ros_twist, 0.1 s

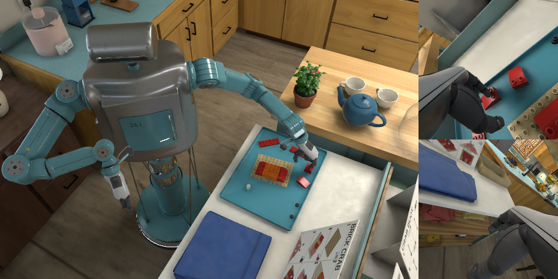R 352 -122 983, 0 0 -100, 99 16 0, 54, tips 15 0 124, 16 95 125, 6 43 74. L 264 607 863, -9 -12 -99, -58 -80 15, 29, tips 15 -16 124, 15 -77 125, 6 -44 74. Base. Camera 1050 115 2130, -62 8 -78, 19 98 -6

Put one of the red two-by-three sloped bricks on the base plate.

right_twist: {linear: {x: 0.000, y: 0.000, z: 0.000}, angular: {x: 0.00, y: 0.00, z: 0.00}}
right_gripper: {position: 0.055}
right_thumb: {thumb_x: 0.000, thumb_y: 0.000, thumb_z: 0.000}
right_index: {index_x: 0.000, index_y: 0.000, index_z: 0.000}
right_middle: {middle_x: 0.000, middle_y: 0.000, middle_z: 0.000}
left_twist: {linear: {x: 0.021, y: -0.015, z: -0.001}, angular: {x: 0.00, y: 0.00, z: 0.00}}
left_gripper: {position: 0.029}
left_thumb: {thumb_x: 0.000, thumb_y: 0.000, thumb_z: 0.000}
left_index: {index_x: 0.000, index_y: 0.000, index_z: 0.000}
left_middle: {middle_x: 0.000, middle_y: 0.000, middle_z: 0.000}
cmd_vel: {linear: {x: 0.000, y: 0.000}, angular: {z: 0.00}}
